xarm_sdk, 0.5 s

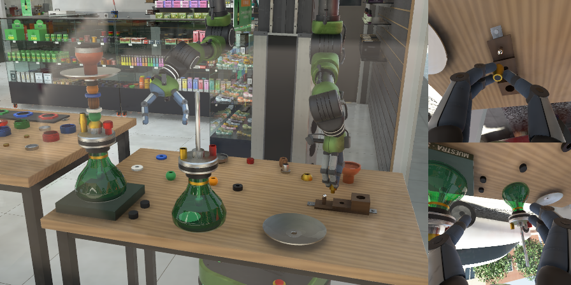R 469 -122 931, 49 41 -77, -64 77 0, 101, tips 0 -60 145, 12 58 146, -12 58 147. L 303 356 783, 7 8 -99, -100 6 -7, 10, tips 0 14 145, 12 -14 147, -12 -14 147. Base. Camera 1451 727 1277, -79 -54 -31, -56 83 0
right.set_servo_cartesian([468.8, -122.5, 931.3, 179.8, 40.1, -140.2])
right.set_gripper_position(681)
right.move_thumb(0.0, -59.8, 144.9)
right.move_index(11.5, 58.3, 146.1)
right.move_middle(-11.5, 58.5, 146.8)
left.set_servo_cartesian([303.3, 356.5, 783.3, -176.1, 4.8, -92.9])
left.set_gripper_position(68)
left.move_thumb(0.0, 13.6, 145.3)
left.move_index(11.5, -13.6, 146.9)
left.move_middle(-11.5, -13.6, 146.5)
base.move(0.0, 0.0, 0.0)

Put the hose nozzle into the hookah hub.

right.set_servo_cartesian([468.8, -122.7, 931.2, 179.8, 40.1, -140.2])
right.set_gripper_position(678)
right.move_thumb(0.0, -59.5, 145.0)
right.move_index(11.5, 58.0, 146.2)
right.move_middle(-11.5, 58.4, 146.4)
left.set_servo_cartesian([347.3, 283.0, 795.1, -172.3, -3.7, -73.6])
left.set_gripper_position(0)
left.move_thumb(0.0, 3.5, 141.2)
left.move_index(11.5, -4.6, 143.9)
left.move_middle(-11.5, -5.6, 143.5)
base.move(0.1, 0.0, 0.0)
